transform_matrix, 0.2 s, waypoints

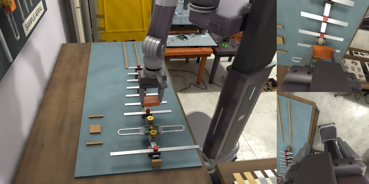R 343 68 260, 0 0 -100, 0 -100 0, 94. L -105 562 122, 1 -2 -100, -41 -91 1, 60. Base. Camera -612 948 667, 65 -42 -63, -53 -85 2
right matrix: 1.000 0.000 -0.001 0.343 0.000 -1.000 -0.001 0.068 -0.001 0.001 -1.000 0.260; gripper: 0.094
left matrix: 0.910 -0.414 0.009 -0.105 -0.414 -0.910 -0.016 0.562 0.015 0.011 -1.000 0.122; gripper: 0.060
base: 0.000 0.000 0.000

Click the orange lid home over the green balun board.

right matrix: 1.000 0.000 -0.001 0.343 0.000 -1.000 -0.002 0.068 -0.001 0.002 -1.000 0.260
left matrix: 0.906 -0.424 0.003 -0.161 -0.424 -0.906 -0.009 0.597 0.007 0.007 -1.000 0.122; gripper: 0.050
